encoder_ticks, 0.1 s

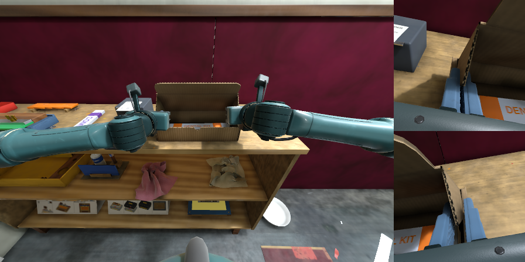R joints 93 46 -84 127 -150 81 79, 539 -138 91, 93 4 -37, 6 -100 4, 14. L joints 88 45 -85 128 -161 83 81, 538 132 83, 96 -3 -29, -5 -100 -3, 2. Torso joints 190. Base. Head 0 34. Camera 118 0 296, 83 0 -56, 0 -100 0
3109,2570,1087,3487,337,2974,2942,14,3053,2561,1086,3507,217,2988,2975,2,190,0,0,2048,2048,2439

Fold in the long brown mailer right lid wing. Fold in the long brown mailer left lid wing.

3109,2570,1087,3488,336,2975,2942,16,3051,2563,1087,3507,217,2985,2976,0,190,0,0,2048,2047,2439
